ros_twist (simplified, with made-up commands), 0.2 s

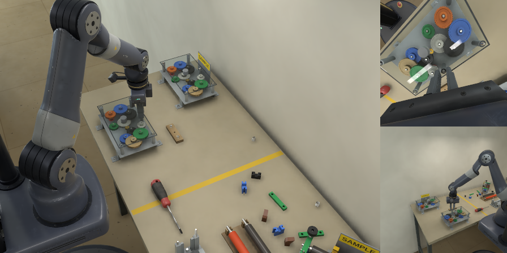R 397 266 910, -1 -1 -100, 36 93 -1, 16. Base. Camera 78 -800 1907, 31 65 -70, 90 -44 -1

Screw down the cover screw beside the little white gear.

twist: {linear: {x: 0.001, y: 0.001, z: 0.002}, angular: {x: 0.04, y: 0.01, z: 2.07}}
gripper: {position: 0.016}
cmd_vel: {linear: {x: 0.000, y: 0.000}, angular: {z: 0.00}}
